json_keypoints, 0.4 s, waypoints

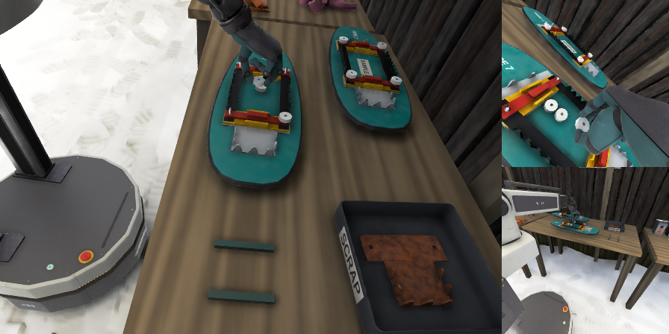R 702 3 943, 0 -1 -100, 99 13 0, 20, tips 15 30 122, 23 64 123, 6 66 123, -8 28 64, -17 31 56. Base. Camera 705 -640 1338, 1 68 -73, 99 10 10
{"arm": {"points": [701.5, 3.7, 1063.2, 682.2, 0.1, 943.2, 721.5, 5.1, 943.2], "thumb": [15.3, 30.3, 121.9], "index": [23.3, 64.2, 123.1], "middle": [6.5, 65.6, 123.1], "ring": [-7.9, 28.4, 64.5], "little": [-16.9, 30.6, 56.2]}, "base": [0.0, 0.0, 0.000]}

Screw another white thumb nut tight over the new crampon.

{"arm": {"points": [685.5, -24.0, 1071.9, 676.3, -33.0, 952.0, 693.9, -16.4, 951.8], "thumb": [16.3, 44.3, 116.9], "index": [22.3, 57.2, 121.1], "middle": [5.5, 57.6, 120.1], "ring": [-8.0, 28.6, 62.4], "little": [-16.4, 30.6, 56.7]}, "base": [0.5, 0.0, 0.000]}
